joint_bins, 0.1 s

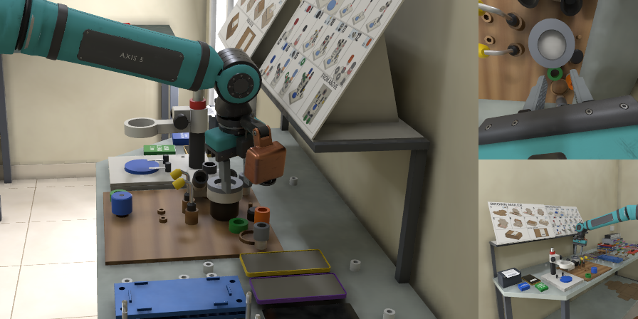R joints 12 3 102 9 68 72, 700 -101 104, 13 11 -98, 99 6 14, 40. Camera 51 -1216 637, 47 81 -35, 87 -49 4

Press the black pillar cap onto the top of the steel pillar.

126 131 127 123 126 112 93
